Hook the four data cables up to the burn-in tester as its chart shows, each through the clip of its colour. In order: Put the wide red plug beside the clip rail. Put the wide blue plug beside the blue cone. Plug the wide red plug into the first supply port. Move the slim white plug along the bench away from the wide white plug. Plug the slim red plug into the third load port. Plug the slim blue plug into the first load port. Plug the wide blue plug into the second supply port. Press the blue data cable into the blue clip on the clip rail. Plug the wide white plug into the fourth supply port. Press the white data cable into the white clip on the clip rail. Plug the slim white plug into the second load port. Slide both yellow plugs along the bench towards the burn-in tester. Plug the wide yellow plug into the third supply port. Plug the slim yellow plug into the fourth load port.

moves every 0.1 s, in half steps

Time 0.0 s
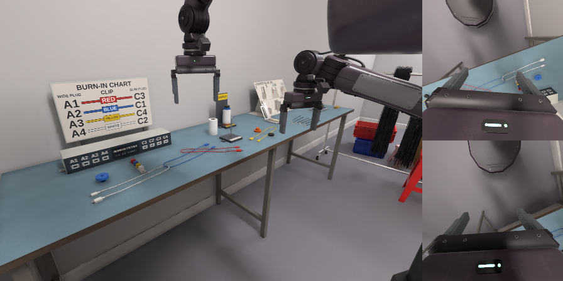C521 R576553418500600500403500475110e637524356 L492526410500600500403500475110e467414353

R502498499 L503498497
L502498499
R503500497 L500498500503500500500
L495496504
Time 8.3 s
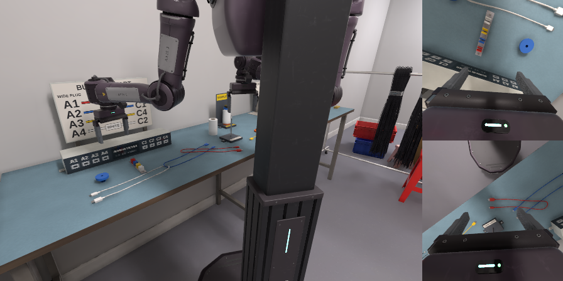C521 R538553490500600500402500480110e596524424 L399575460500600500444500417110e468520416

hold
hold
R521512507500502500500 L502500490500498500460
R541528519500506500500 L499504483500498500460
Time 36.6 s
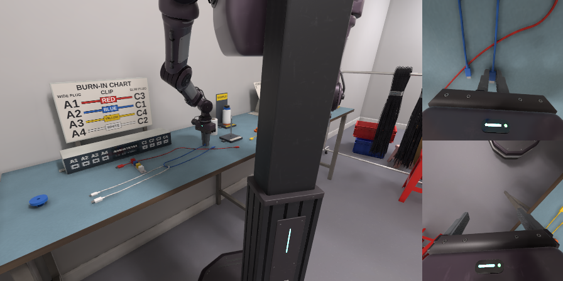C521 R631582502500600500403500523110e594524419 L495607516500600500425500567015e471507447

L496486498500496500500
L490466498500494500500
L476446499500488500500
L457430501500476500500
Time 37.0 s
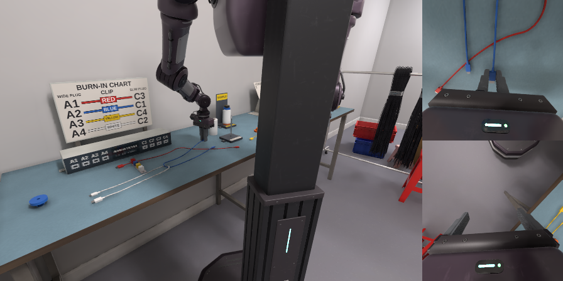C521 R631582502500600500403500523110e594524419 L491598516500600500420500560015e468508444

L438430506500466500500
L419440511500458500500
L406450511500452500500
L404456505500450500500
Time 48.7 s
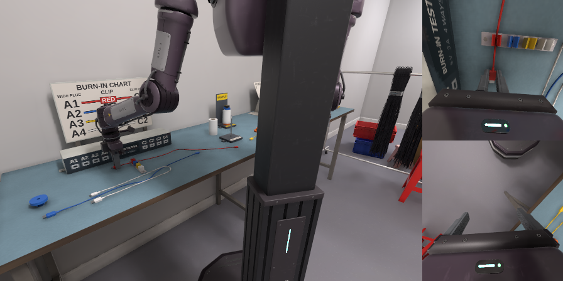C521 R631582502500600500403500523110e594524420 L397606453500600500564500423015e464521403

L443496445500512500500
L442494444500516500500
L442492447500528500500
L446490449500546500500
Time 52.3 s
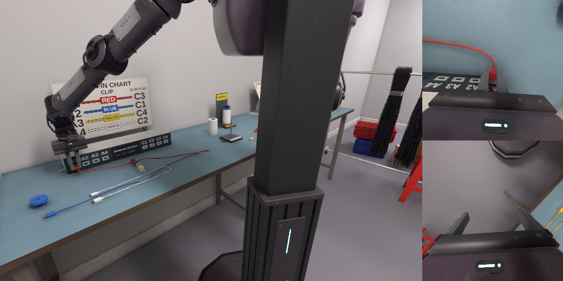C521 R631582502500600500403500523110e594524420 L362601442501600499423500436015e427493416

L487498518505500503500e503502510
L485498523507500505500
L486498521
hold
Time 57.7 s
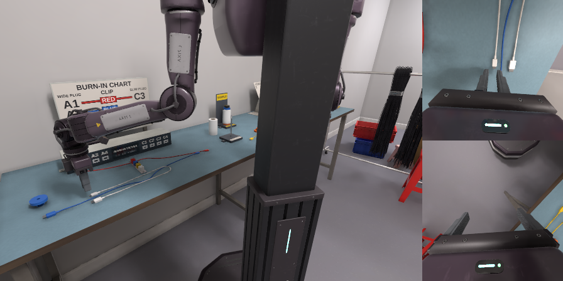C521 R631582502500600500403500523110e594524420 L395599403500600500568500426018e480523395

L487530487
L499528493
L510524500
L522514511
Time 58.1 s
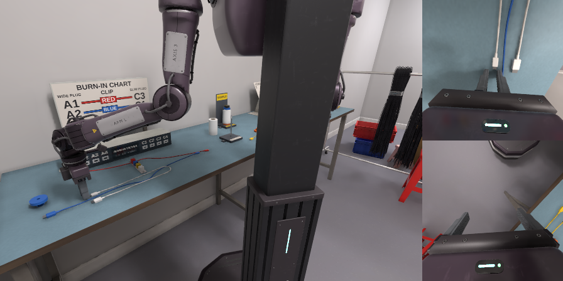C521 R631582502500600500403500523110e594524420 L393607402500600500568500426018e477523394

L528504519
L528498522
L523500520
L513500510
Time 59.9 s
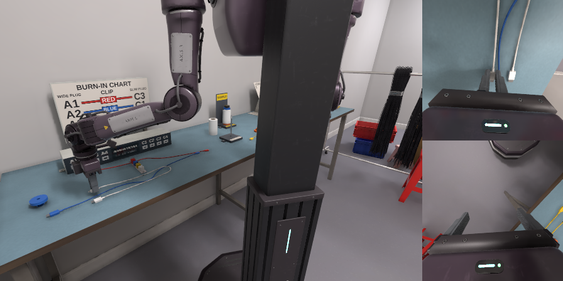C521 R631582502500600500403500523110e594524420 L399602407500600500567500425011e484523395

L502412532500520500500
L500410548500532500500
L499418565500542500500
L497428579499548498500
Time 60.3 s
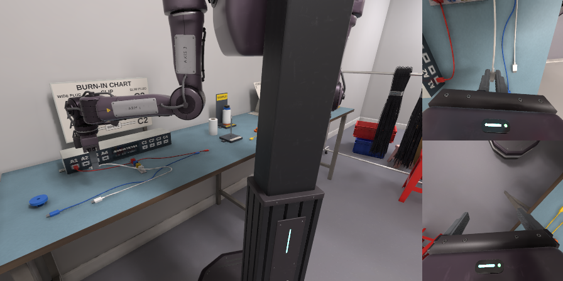C521 R631582502500600500403500523110e594524420 L399585416499600500552500414011e486524402

L496436585499550498500
L501448591502552499500e472496545
L506456597502554499500
L515466601502552499500
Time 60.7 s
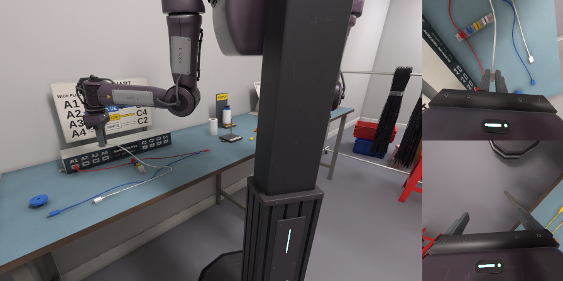C521 R631582502500600500403500523110e594523420 L399572438500600500510500400011e481523410

L523474602500552500500
L530482599500552500500
L538488598502550499500
L545490597502550499500
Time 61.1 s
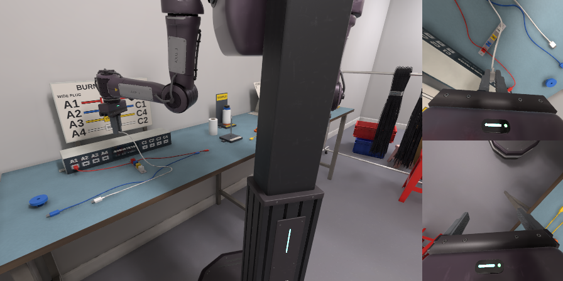C521 R631582502500600500403500523110e594523420 L405567461500600500471500404011e478522417

L552494594502552499500
L560498588503550500500
L568502581503550500500
L576506575500552500500
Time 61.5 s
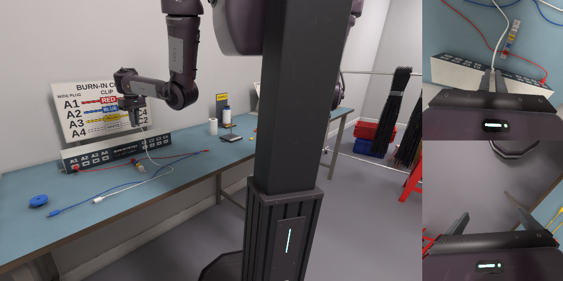C521 R631582502500600500403500523110e594523420 L418567481500600500436500423011e479521421

L582508570500552500500
L586510562502552499500e508496522
L591510555502552499500
L594512547502554499500
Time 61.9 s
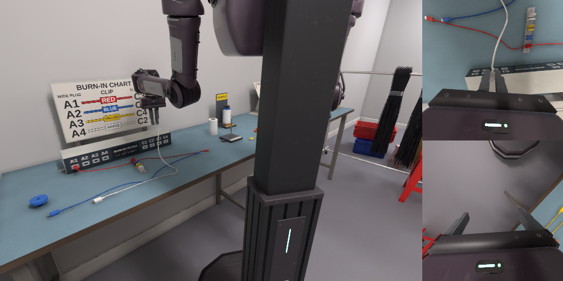C521 R631582502500600500403500523110e594524420 L437570496499600500411500454011e480520424

L600516538499554498500
L602518528499554498500
L603518523502554499500
L604520511502552499500
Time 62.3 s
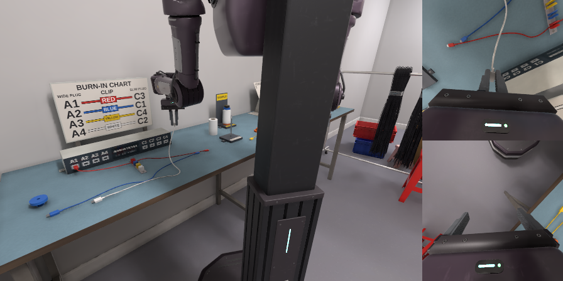C521 R631582502500600500403500523110e594524419 L459574503500600500400500495011e483520424

L604522501500550500500
L605524493500550500500
L602526487500548497500
L600528481500546497500
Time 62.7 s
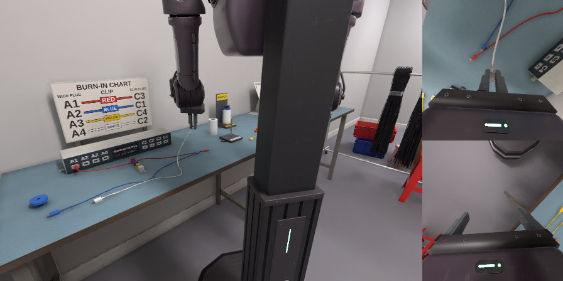C521 R631582502500600500403500523110e594524419 L482579503500600500405500533011e484521421

L601532475500546500500e482500497
L597534471500544500500e473498498
L592536465500542497500e476498499
L590540461500540497500
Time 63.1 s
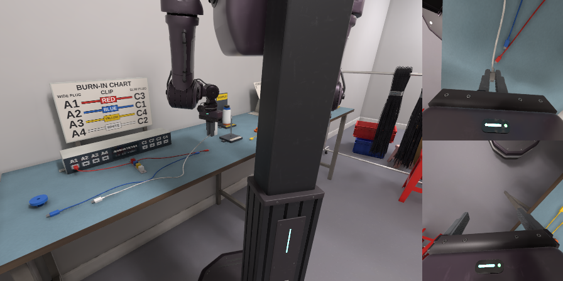C521 R631582502500600500403500523110e594523420 L504587496500600500422500562011e480521420

L585544462500536500500
L575548466502532499500
L561552471502526499500
L545550479500520497500
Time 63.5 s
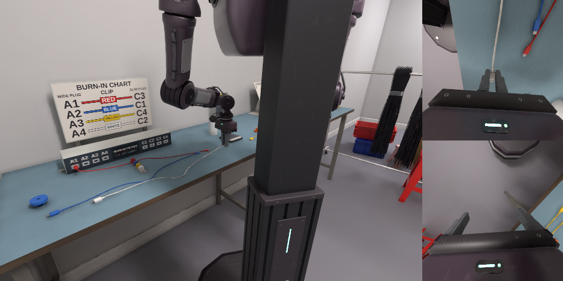C521 R631582502500600500403500523110e594524420 L521598489500600500440500580011e476520422

L533542487500514497500
L521536491
L510526497500502500500
L503514497
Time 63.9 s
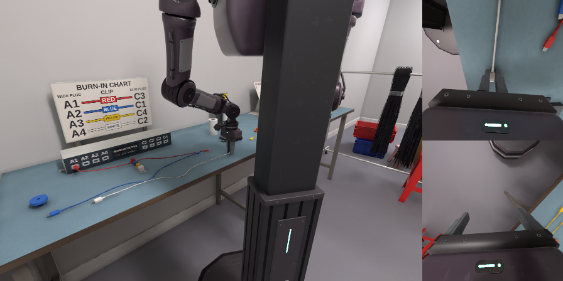C521 R631582502500600500403500523110e594524420 L527607487500600499445501584011e476519426

hold
hold
hold
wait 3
L497498497
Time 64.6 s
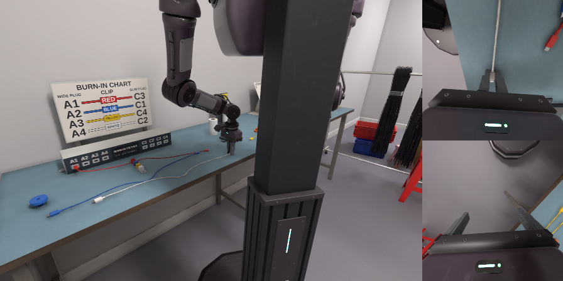C521 R631582502500600500403500523110e594524420 L527607487500600499445501584011e476519426

hold
hold
hold
L499500498502500499518
hold
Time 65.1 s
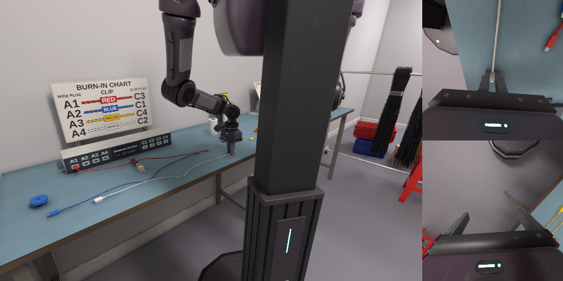C521 R631582502500600500403500523110e594524420 L526607487501600500445500584011e476519426

hold
hold
hold
hold
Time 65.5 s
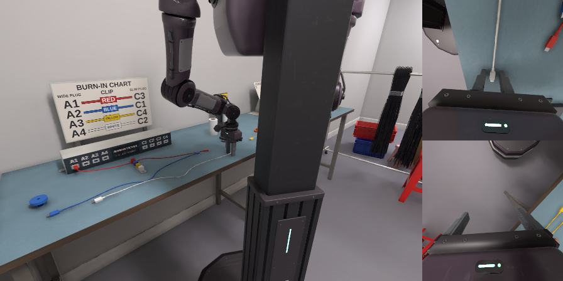C521 R631582502500600500403500523110e594524420 L527607487501600500445500584029e476519426

L496486498
L493466501500502500500
L472452507501506502500
L443452515501510502500
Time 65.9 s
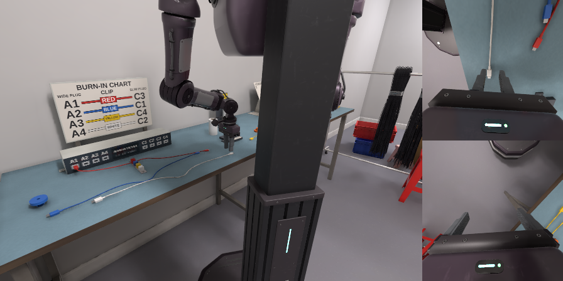C521 R631582502500600500403500523110e594524420 L522600488500600501448500585029e475520424

L419464524500514500500
L410480529500518500500
L416490529500518500500
L425494524500514500500
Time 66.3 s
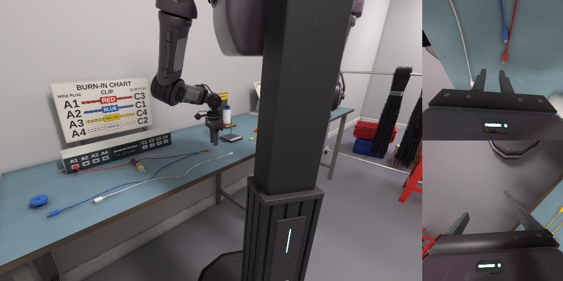C521 R631582502500600500403500523110e594524420 L504596495500600501459500591029e468518425

L440494518500512500500
L453494512500510500500
L468496508500506500500
hold
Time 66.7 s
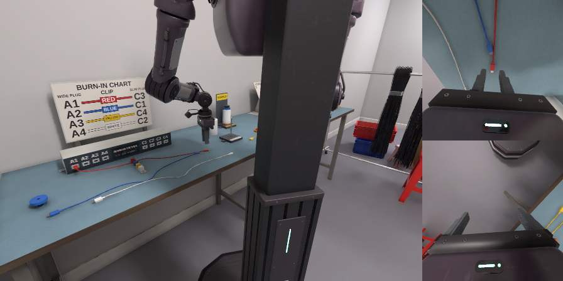C521 R631582502500600500403500523110e594524420 L495595498501600501465500594029e463516427

hold
hold
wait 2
L502520499
L502540499498500501500
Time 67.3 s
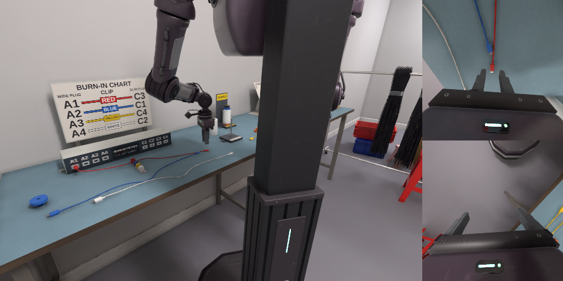C521 R631582502500600500403500523110e594524420 L495595498501600501465500594029e463515427

L500544497
L500540500
L499532498
L500522497
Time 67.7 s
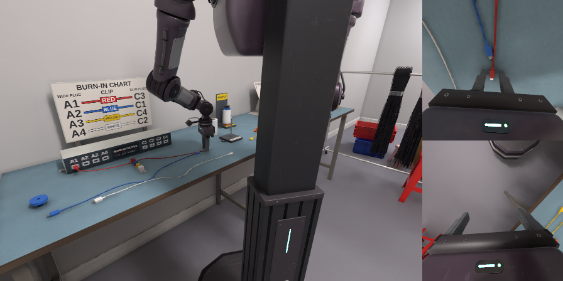C521 R631582502500600500403500523110e594524420 L495606498500600499465501594029e463515429

L500510497
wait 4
L499500498500500500471
hold
hold
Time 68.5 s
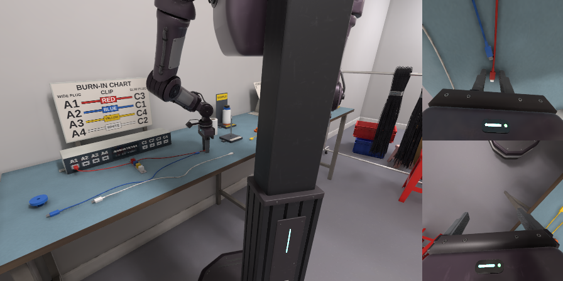C521 R631582502500600500403500523110e594524420 L495607498500600500465500594029e463515429

hold
hold
hold
hold
hold
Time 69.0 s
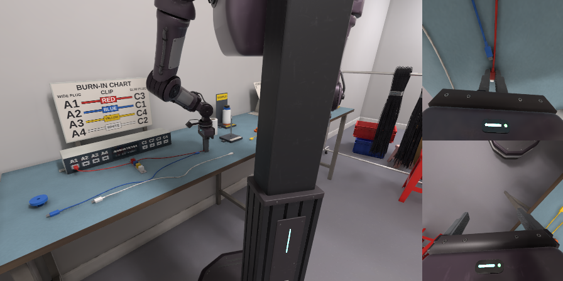C521 R631582502500600500403500523110e594524420 L495607498500600500465500594011e463515429

L497488500500492500500
L491470502500478500500
L481462508502462499500
L468470515502446499500
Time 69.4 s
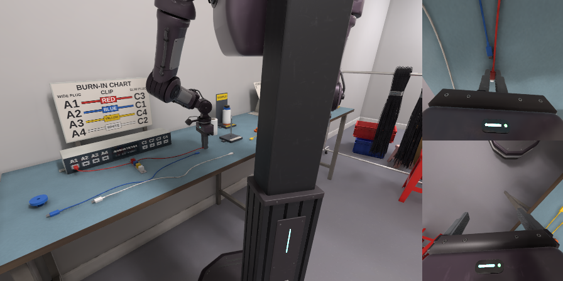C521 R631582502500600500403500523110e594524420 L493602499500600500450500587011e463516427

L461482521500436500500
L458490524498432501500
L456492525501430502500
L453492525501430502500
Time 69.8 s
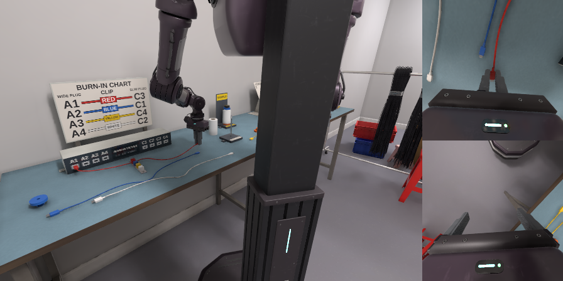C521 R631582502500600500403500523110e594524420 L484600504500600500414500551011e466517426

L452492520500430500500
L448492516500430500500
L442496511501430502500
L434498504501430502500
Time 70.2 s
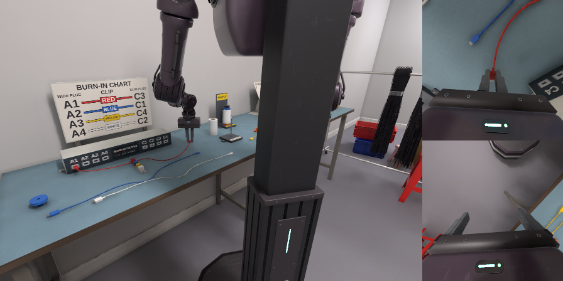C521 R631582502500600500403500523110e594524420 L473599508500600500400500499011e468517426

L426500498500430500500
L421502491500430500500
L418504484501438502500
L419506475501452502500
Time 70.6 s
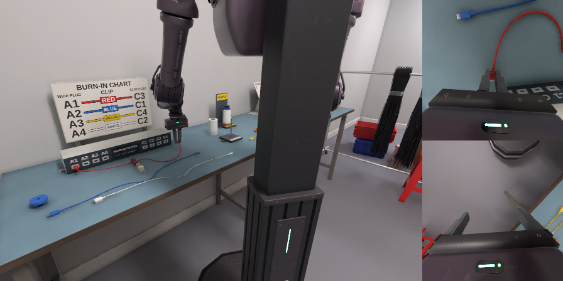C521 R631582502500600500403500523110e594524420 L456599507500600500414500449011e468518424

L427508474500468500500
L440506476500482500500
L452502485
L463502492501498502500
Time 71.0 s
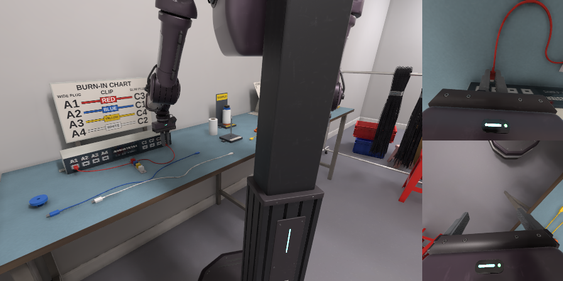C521 R631582502500600500403500523110e594524420 L442601502500600500423500436011e464518422

L476500499
hold
hold
hold
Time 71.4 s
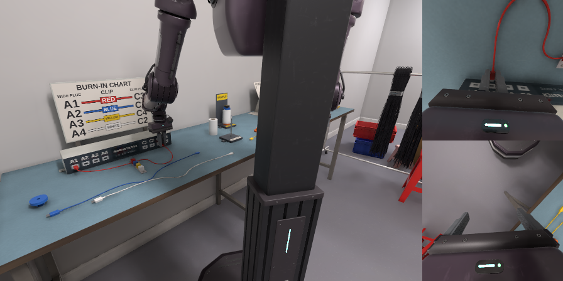C521 R631582502500600500403500523110e594524420 L438601502500600500424500436011e463517423

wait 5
L502498499
hold
hold
hold
L497498503
L494498505
L492498506499498498500
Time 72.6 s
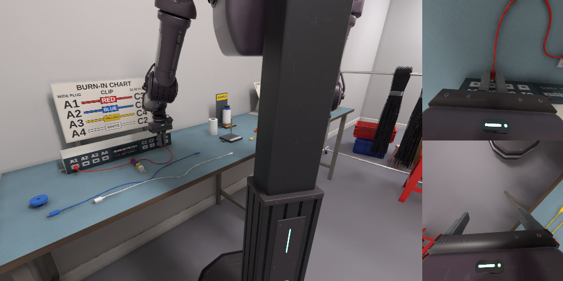C521 R631582502500600500403500523110e594524420 L438601503500600500423500436011e463517424

L493498508
L492498509
L491500508
L491498508501500502500
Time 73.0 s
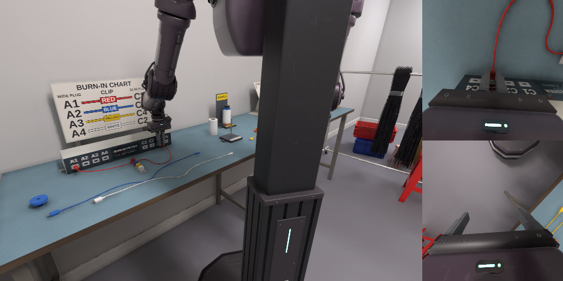C521 R631582502500600500403500523110e594524420 L436601505500600499424500435011e461515427

L492498509503500503500
L489498512
L485498517504500502500
L484498518505500503500
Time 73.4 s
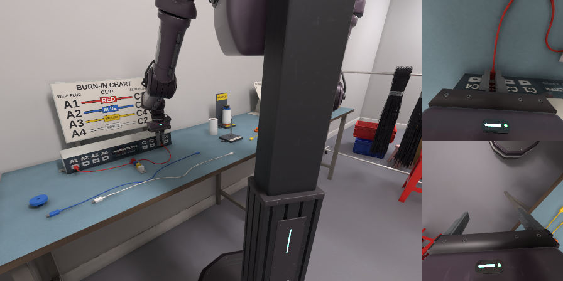C521 R631582502500600500403500523110e594524420 L436601506500600499424499435011e461514429

L484498518
L485498517505498503500
hold
hold
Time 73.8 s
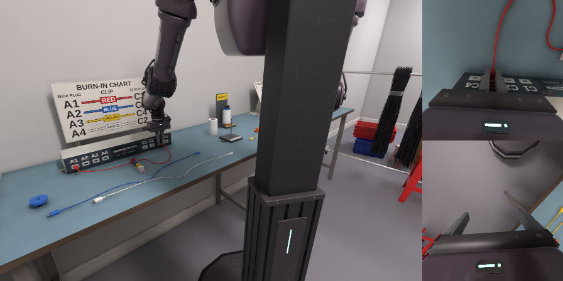C521 R631582502500600500403500523110e594524420 L435601506499600499424499435011e460513430

L493498508506498501500
L500498500504498499500
L503498497502500499500
L503498495
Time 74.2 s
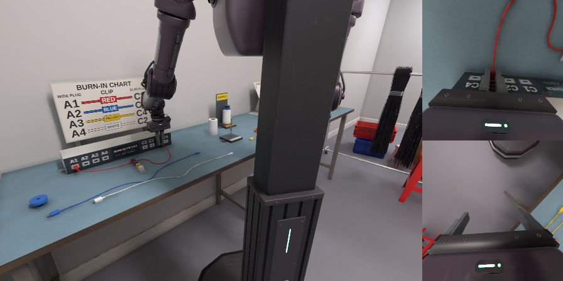C521 R631582502500600500403500523110e594524420 L435601506500600500424500435011e461514428

L505498496500500500500
L505498496
hold
hold
L503498495499502498518
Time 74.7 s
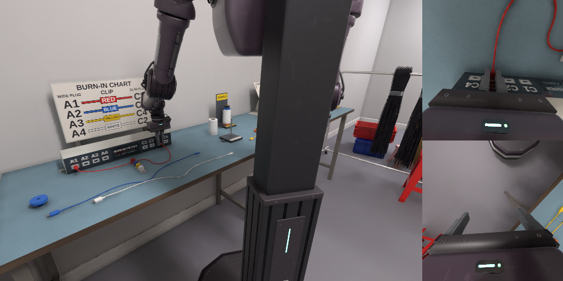C521 R631582502500600500403500523110e594524420 L435601506500600500424500435011e461515428

hold
L503498495500500500500
hold
L503498497
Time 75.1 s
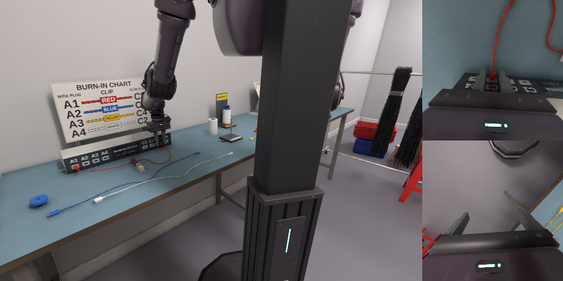C521 R631582502500600500403500523110e594524419 L435601506500600500424500435029e461515427

hold
L506488498500504500500
L512468496500508500500
L527462489499524498500e506506488
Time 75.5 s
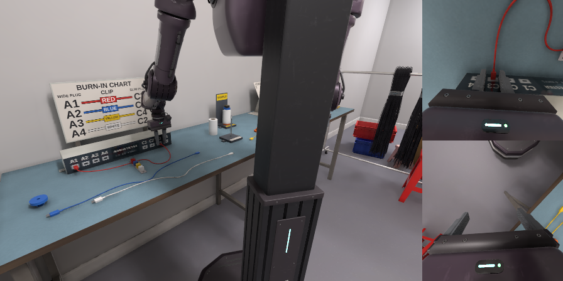C521 R631582502500600500403500523110e594524419 L437598506500600500422500437029e462516426

L549468481499544498500
L565482476500560500500
L574494474500566500500
L574500474499568498500
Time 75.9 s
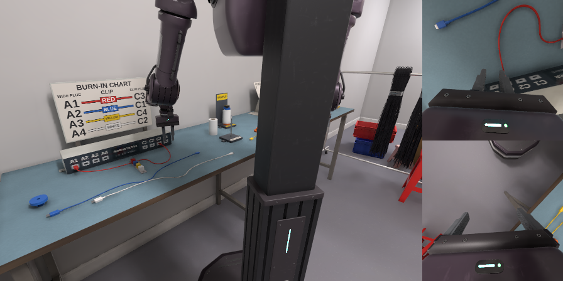C521 R631582502500600500403500523110e594524419 L450594501500600500403500474029e465518420

L574500474499566498500
L574500474500566500500
L574502474502568499500
L570502472499566498500
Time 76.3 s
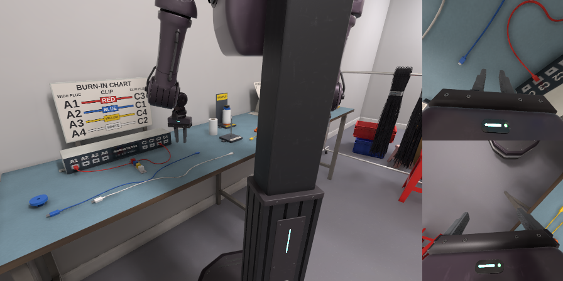C521 R631582502500600500403500523110e594524420 L466594496500600500403500525029e465520416

L565500476499560498500
L559500478500554500500
L551500480500546500500
L543500483499538498500
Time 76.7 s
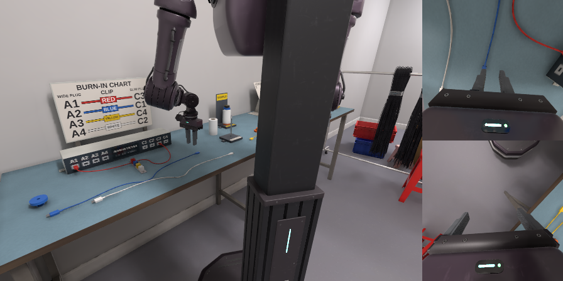C521 R631582502500600500403500523110e594524420 L479595491499600500422500563029e465520414

L534500488499530498500
L522500492500520500500
L507500497500508500500
L500498497
